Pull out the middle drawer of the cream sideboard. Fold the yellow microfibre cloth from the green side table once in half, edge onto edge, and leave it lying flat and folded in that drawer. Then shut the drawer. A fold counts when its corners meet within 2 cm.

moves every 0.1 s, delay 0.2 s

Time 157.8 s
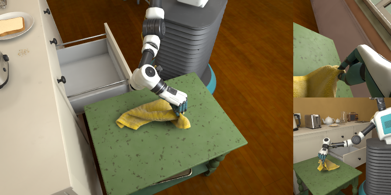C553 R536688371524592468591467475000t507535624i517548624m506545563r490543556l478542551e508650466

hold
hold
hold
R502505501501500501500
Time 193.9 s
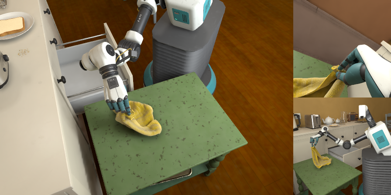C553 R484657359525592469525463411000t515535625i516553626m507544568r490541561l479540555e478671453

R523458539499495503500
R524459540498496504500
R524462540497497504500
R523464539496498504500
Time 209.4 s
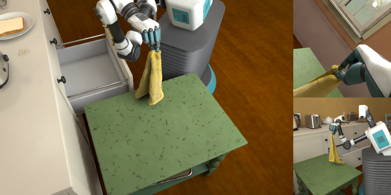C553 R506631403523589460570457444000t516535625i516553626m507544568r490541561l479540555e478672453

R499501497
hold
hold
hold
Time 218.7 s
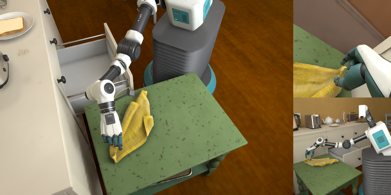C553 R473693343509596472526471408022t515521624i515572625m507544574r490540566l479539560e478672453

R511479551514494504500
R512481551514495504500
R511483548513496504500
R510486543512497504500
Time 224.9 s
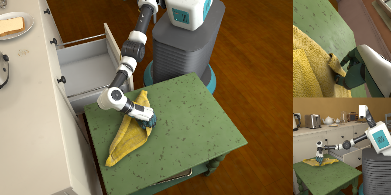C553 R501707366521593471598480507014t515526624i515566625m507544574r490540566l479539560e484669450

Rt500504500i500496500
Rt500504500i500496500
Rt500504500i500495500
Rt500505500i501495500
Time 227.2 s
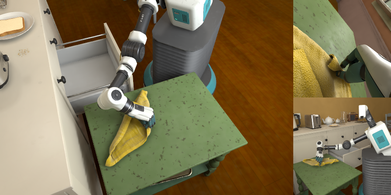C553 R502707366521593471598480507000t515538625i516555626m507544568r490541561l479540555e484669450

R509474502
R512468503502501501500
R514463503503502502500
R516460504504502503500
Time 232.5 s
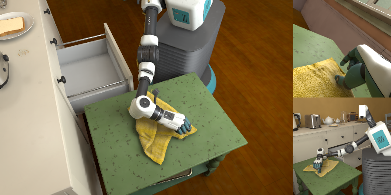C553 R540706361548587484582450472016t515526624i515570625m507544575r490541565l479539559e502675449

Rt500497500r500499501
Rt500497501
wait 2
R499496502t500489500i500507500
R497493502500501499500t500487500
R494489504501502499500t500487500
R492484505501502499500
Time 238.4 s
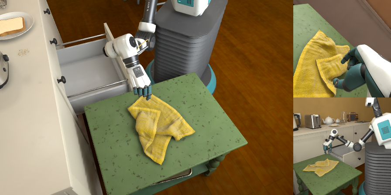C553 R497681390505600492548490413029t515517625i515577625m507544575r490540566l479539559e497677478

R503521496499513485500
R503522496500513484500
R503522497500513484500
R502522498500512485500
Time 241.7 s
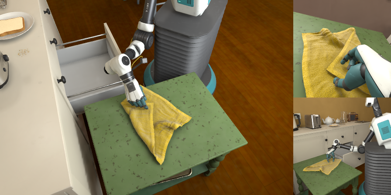C553 R499706396541591503517495402026t515518625i515575626m506543574r491540566l478539559e495684490

R501505501
hold
hold
hold
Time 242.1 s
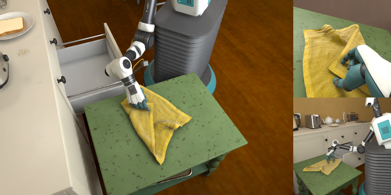C553 R499708396540591505518497402026t515518624i515575625m506544574r491540566l478539559e496684490

Rt500505500i500495500
hold
Rt500505500
Rt500505500i500495500
Ri500495500
Rt500504500i500495500
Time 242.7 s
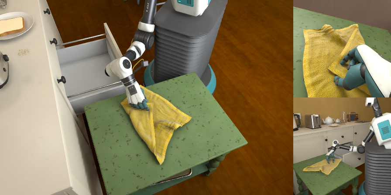C553 R499708396540591505518497402020t515523624i515572625m506544574r491540566l478539559e496684490

Rt500504500i500494500
Rt500505500i500494500
Ri500494500
Rt499505500i500493500
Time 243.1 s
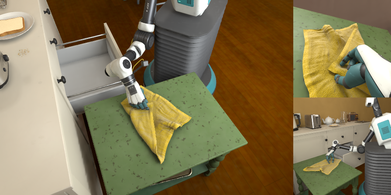C553 R499708396540591505518497402013t515528625i515567626m506544574r491540566l478539559e496684490

Rt500505500i501493500
Rt500505500i501492500
Rt500505500i501492499
Rt500505500i501491499
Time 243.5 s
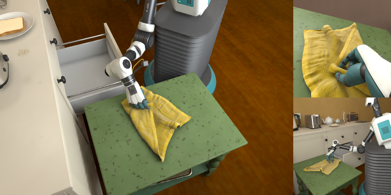C553 R499708396540591505518497402004t515533625i516560626m506544574r491540566l478539559e496684490

Rt500506499i501491498
Rt499507499
Rt499507499i500496499
Rt500506498i501493498m500500499
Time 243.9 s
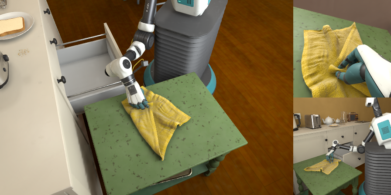C553 R499708396540591505518497402000t516537625i516555627m506544574r491540566l478539559e496684490

Rt500507497i502490497m500500497r499500498l501500498
R501499500t500508498r500500497
Rt500508498m500500497r500500497l501500497
Rm500500497r500500497
Rm500500497r500501498l500501498
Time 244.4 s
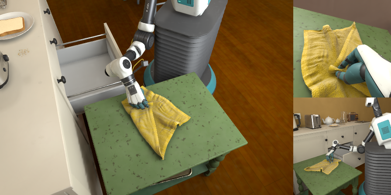C553 R499708396540591505518497402000t516537625i517555626m506544572r490540563l479539558e496684490

hold
hold
R501496500
R501493501
R499488502500499500500
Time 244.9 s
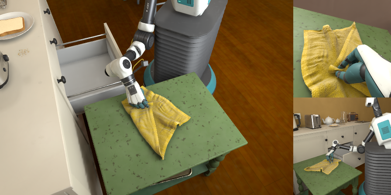C553 R499708396540591505518497402000t516537625i517555627m507544569r490541561l479540555e496684490

R497483503500498501500
R493478504499496502500
R491475506499494504500
R488474508499492506500
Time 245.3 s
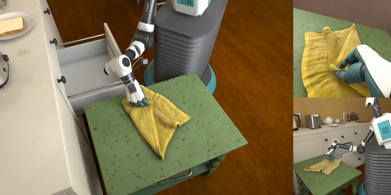C553 R498704397540592506520497402000t516537625i517555627m507544569r490541561l479540555e494683489

R486473509498491508500
R485475511498490508500
R485477511498490508500
R488481509499491507500
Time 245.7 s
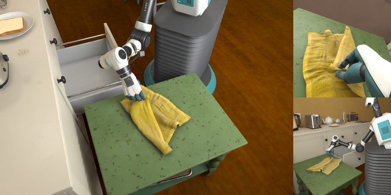C553 R493695400531595507530497405000t516537625i517555626m507544568r490541561l479540555e488680487

R490485507499493506500
R494489505499495504500
R497493504500497503500
R499496502
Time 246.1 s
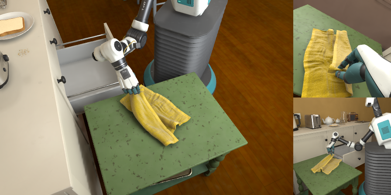C553 R487688403522597508541498409000t516537625i517555626m507544568r490541561l479540555e484678486

hold
hold
R501498500
hold
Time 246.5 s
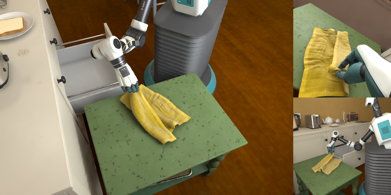C553 R486687404520598509542499409000t517537625i517555626m507544568r490541561l479540555e484678486

hold
R502499502499499500500
R502500503499497500500
R503501506500494501500
R505502509500491501500
R507503513500487501500
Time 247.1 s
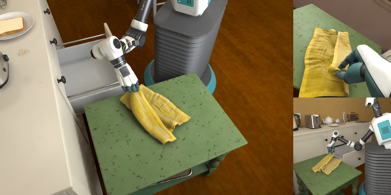C553 R487688405519598509546499411000t517537625i517555626m507544568r490541561l479540555e484678486

R508505516500484500500
R509507517500482500500
R509511518500481500500
R509513517499482499500
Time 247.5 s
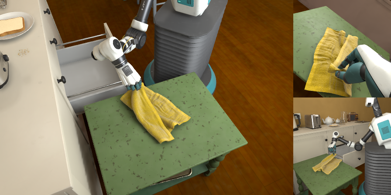C553 R489690411517598512562499422000t517537625i517555626m507544568r490541561l479540555e485679487

R508515516499484499500
R507517514499486499500
R506518511499489498500
R504516508499492498500
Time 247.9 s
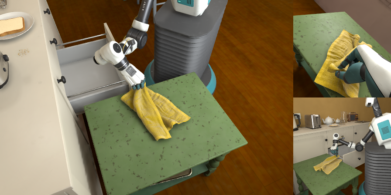C553 R492696417515598514578497437000t517537625i517555626m507544568r490541561l479540555e486681489

R503513505499495499500
R502510504500497500500
R502507502500498500500
R501503501
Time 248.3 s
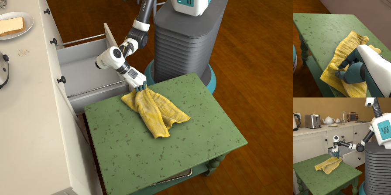C553 R493703419515598515583495444000t517537625i517555626m507544568r490541561l479540555e487682492

hold
hold
hold
R499503501
R498507502
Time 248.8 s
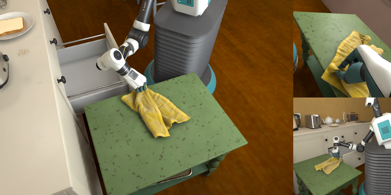C553 R493704419515598515583495445000t517537625i517555626m507544568r490541561l479540555e488682492

R498507502t498502499i500498499m500500501r500500501l500500501
Rt498491499i499510500m500500504r500500502l500499502
Rt498483499i499518499m500500505l500499504
Rt498483499i499519499m500500504r499500502
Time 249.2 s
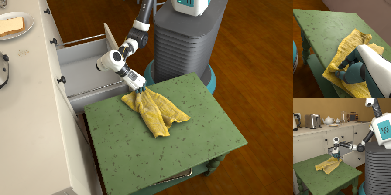C553 R492706420515598515583495445000t517535625i516557626m507543570r491541562l479540556e487683493

Rt499489500i499512499r499500502
Rt500496500
Rr500500502
hold
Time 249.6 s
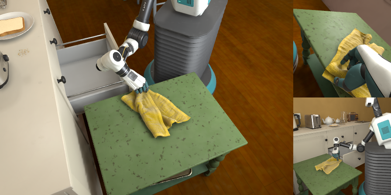C553 R492706420515598515583495445025t515519624i515575625m507543574r490541565l478539559e487683493

Rr500499501
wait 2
R501495501
R501491500
R501485499499502501500
R502481497499503501500
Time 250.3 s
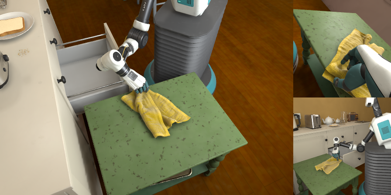C553 R492705420515598515583495445025t515519624i515575625m507543574r490540566l478539559e487683493

R503474494499504501500
R504469490499505502500
R506466486499507502500
R508465482499508503500
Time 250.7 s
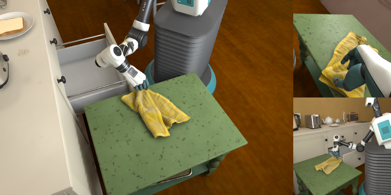C553 R493696417515598513580496441025t515519624i515575625m507543574r490540566l478539559e487681490

R510465480499509503500
R510468479499509503500
R509473482499507502500
R507479485499506501500
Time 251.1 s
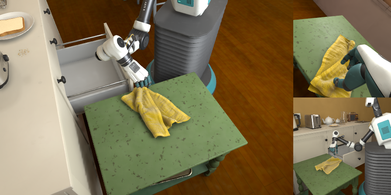C553 R496684410512599510573498432025t515519624i515575625m507543574r490540566l478539559e489677482

R505485490499504501500
R504491494
hold
hold
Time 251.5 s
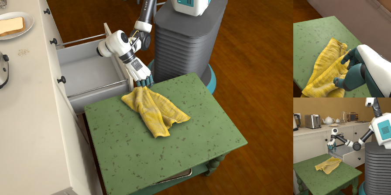C553 R498678405511599508569498428025t515519624i515575625m507543574r490540566l478539559e491675478

hold
R502499498500501500500
R503499494501501499500
R505500487502502498500
R507501480503503497500
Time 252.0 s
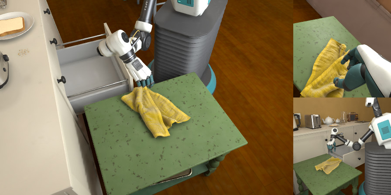C553 R498678404512599508569498427025t515519624i515575625m507543574r490540566l478539559e491674477

R511503472504504496500
R514503464504505496500
R516504458504506496500
R518504454505507497500
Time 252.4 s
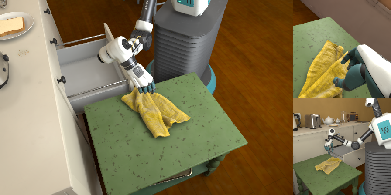C553 R502679394517598513565499424025t515519624i515575625m507543574r490540566l478539559e493669471

R519504452505508499500
R520503453503508500500
R519503457502507502500
R517502462501507502500
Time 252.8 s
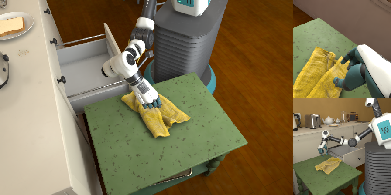C553 R509681376522596518558502418025t515519624i515575625m507543574r490540566l478539559e495657460

R514501471500506503500
R512500478499505503500
R508499486
R505499492
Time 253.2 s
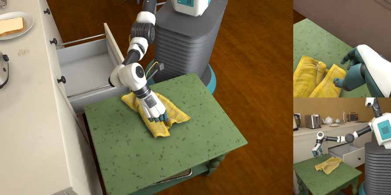C553 R515683364520596518551505414025t515519624i515575625m507543574r490540566l478539559e496645452

R502499497500501501500
hold
R501498501
hold
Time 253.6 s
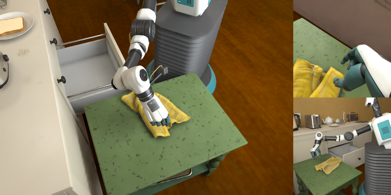C553 R515683361519597518550506413025t515519624i515575625m507543574r490540566l478539559e496641451

hold
hold
R501498502
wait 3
R501503502e499503500
R501512503e499517499
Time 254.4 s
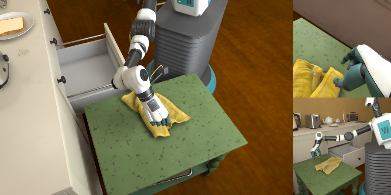C553 R516683361519597518550506413025t515519624i515575625m507543574r490540566l478539559e496641451

R501524503501500499500e499532498
R501529501e500541496
R500526500e500544495
R501516500e501543495
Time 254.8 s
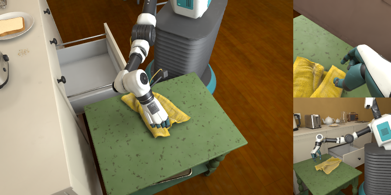C553 R516692362520596518550506413025t515519624i515575625m507543574r490540566l478539559e496652451

R501505501499500501500e501536494
R501496501
hold
hold
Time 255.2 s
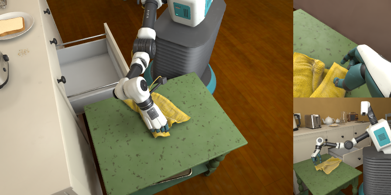C553 R515697362519596518550506413025t515519624i515575625m507543574r490540566l478539559e497667449

hold
R501501501500500500500
R501500500
R503506497
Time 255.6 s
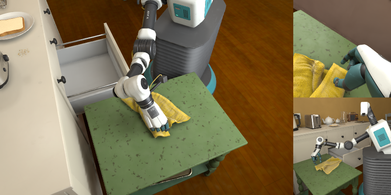C553 R516695362519597518550506413025t515519624i515575625m507543574r490540566l478539559e497666449

R506513494
R507519491500499499500
R507520492
R505520494
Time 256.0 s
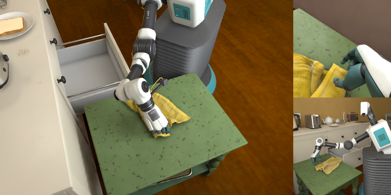C553 R517700359519596518550506414025t515519624i515575625m507543574r490540566l478539559e497664448

R504517497499500500500
R502515500
R501514501
R500510502
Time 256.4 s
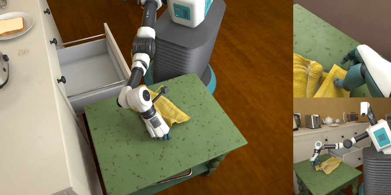C553 R519707357520596517551505414025t515519624i515575625m507543574r490540566l478539559e497662447

hold
Rt499501500
hold
R501502502
Rt499505500i500495500
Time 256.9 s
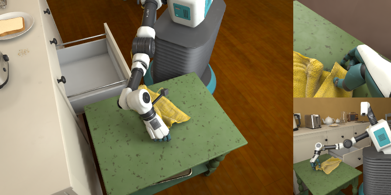C553 R518709357520597517551505414025t516519624i515575625m507543574r490540566l478539559e496662447

hold
hold
Rt499500500i500495500
hold
Ri500495500
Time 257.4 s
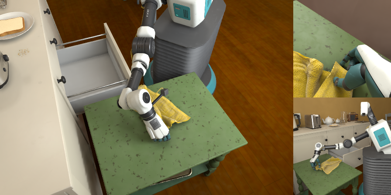C553 R518709357520596517551505414022t516520625i515570625m507543574r490540566l478539559e496661447

Ri500495500
Ri500495500
Ri500495500
Ri501495500
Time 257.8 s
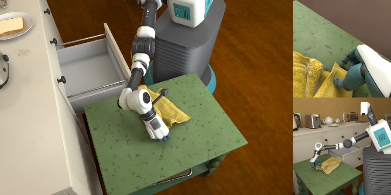C553 R518709357520596517551505414020t516519625i515564625m507543574r490540566l478539559e496661447

Ri501495500
Ri501495500
Ri500495500
Ri500495500
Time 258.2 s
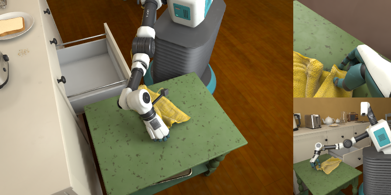C553 R518709357520596517551505414017t516519625i516558626m507543574r490540566l478539559e496661447

Ri500494500
Ri501494499
Ri501494498
Rt499506500
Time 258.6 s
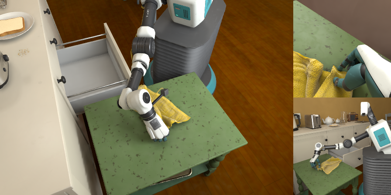C553 R518709357520597517551505414014t516519625i517551626m507543574r490540566l478539559e496661447

Rt500510499i501496499m500500498r500500498l501500498
Rm500500497r500500497
Rt499510499i500499500m500500497l501500497
Ri500498499m500500497r500500497
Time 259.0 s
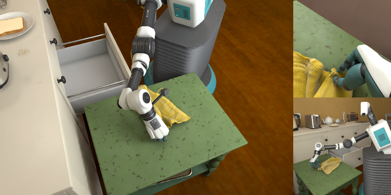C553 R518709357520596517551505414007t516522625i518545624m507544572r490540564l479539558e496661447

Rt499508499i500497499r500501498l500501498
Rt499508499m500500498r500501498
hold
R501500502
R500497503t499508498
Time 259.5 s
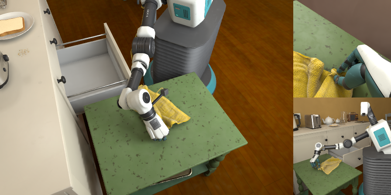C553 R518709357520596517551505414005t516524625i518544623m507544569r490541561l479540555e496661447

R499492504
R498485505t499507499
R498479507
R498476507
R498477507501499499500
